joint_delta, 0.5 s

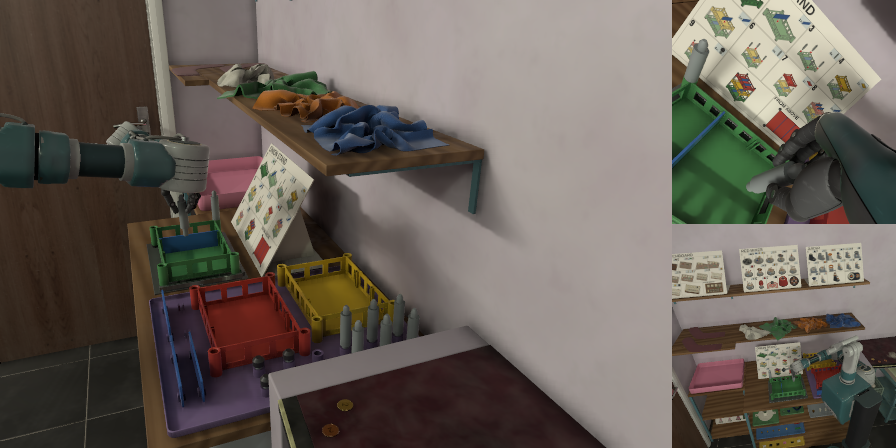R joints 78 14 -91 103 40 -100 102, 526 64 189, 3 -5 -100, 96 -28 4, 15, tips 15 30 124, 21 61 125, 3 59 125, -13 54 121, -28 57 109. Torso joints 745. Base. Camera -66 -1144 679, 64 67 -38, 73 -69 1

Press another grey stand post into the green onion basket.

R492309491312488548452485t499516495i500492498m501492496r500500500l500500500 B500500500
